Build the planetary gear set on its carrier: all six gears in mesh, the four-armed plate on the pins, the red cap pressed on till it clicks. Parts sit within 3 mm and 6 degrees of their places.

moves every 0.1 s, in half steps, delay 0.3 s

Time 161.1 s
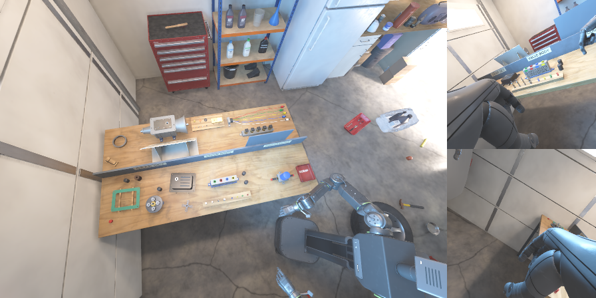C568 R618815253482594472405476479022t513515604i513564605m506536562r492534555l482533550e712787309 L599800173497593536567529432021t512484604i513437605m505464562r492466556l482467550e662767083

B477482505
B470476507
B463470508
B458465509
B454462511
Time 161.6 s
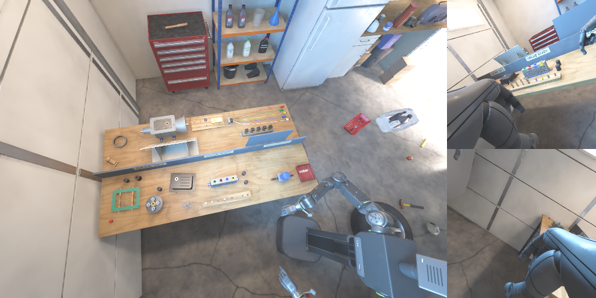C568 R623815255483594472405476478022t513515604i513564605m506536562r492534555l482533550e718786313 L605801175497593537568529432021t512484604i513437605m505464562r492466556l482467550e671767086

B451460512
B449458512
B448458511
B448458511
B449459511
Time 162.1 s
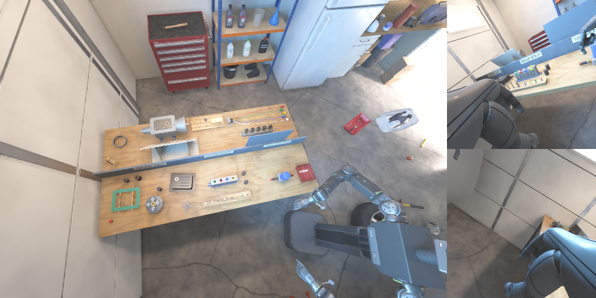C568 R648815266484594471406476475022t513515604i513564605m506536562r492534555l482533550e740787326 L633800185496593536570529435021t512484604i513437605m505464562r492466556l482467550e701767098

B452461511
B456464510
B461468509
B467473508
B474479506
